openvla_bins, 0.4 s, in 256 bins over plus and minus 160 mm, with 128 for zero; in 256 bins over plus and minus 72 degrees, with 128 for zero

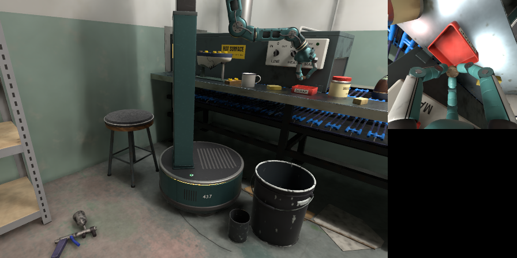R 596 -288 1197, 22 79 58, -91 -5 42, 22, tips 0 -19 152, 17 10 152, -17 10 151. Base. Camera 910, 3 -93 -35

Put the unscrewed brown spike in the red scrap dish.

150 151 133 128 128 128 13 128 128 128 128 128 128 128 128 128 128 128 128
